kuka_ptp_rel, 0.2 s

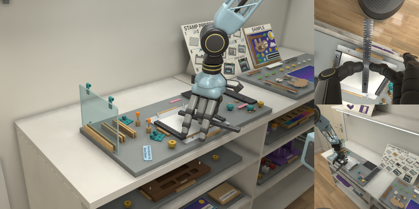R joints -4 34 30 121 -38 34 -62, 548 246 922, 3 -6 -100, -56 83 -7, 12, tips 0 -20 158, 30 106 171, 0 16 160, -30 106 171. Torso joints 539. Base. Camera -283 802 1439, 83 -37 -43, -39 -92 3

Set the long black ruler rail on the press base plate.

PTP_REL {A1 3.91, A2 0.23, A3 4.42, A4 2.16, A5 -4.69, A6 -0.58, A7 -15.03}
GRIP(0.0)
